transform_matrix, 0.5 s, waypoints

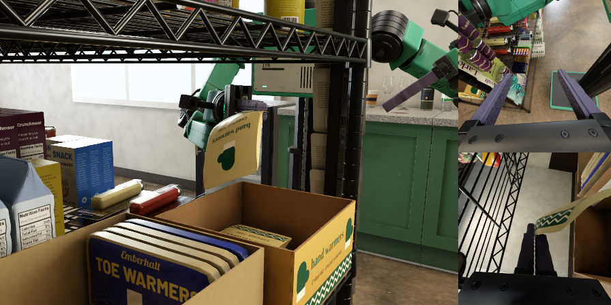R 572 147 233, 68 73 7, 9 1 -100, 2. L 267 263 231, 16 -77 -62, -98 -18 -4, 80. Camera 1105 438 291, -83 -53 -19, -54 84 1
right matrix: 0.723 0.089 0.685 0.572 -0.688 0.006 0.726 0.147 0.060 -0.996 0.066 0.233; gripper: 0.002
left matrix: 0.077 -0.984 0.162 0.267 -0.614 -0.175 -0.770 0.263 0.786 -0.040 -0.617 0.231; gripper: 0.080

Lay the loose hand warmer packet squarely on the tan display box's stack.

right matrix: 0.733 0.046 0.678 0.588 -0.679 0.006 0.734 0.169 0.030 -0.999 0.035 0.229; gripper: 0.003
left matrix: 0.076 -0.984 0.162 0.267 -0.614 -0.175 -0.770 0.263 0.786 -0.041 -0.617 0.231
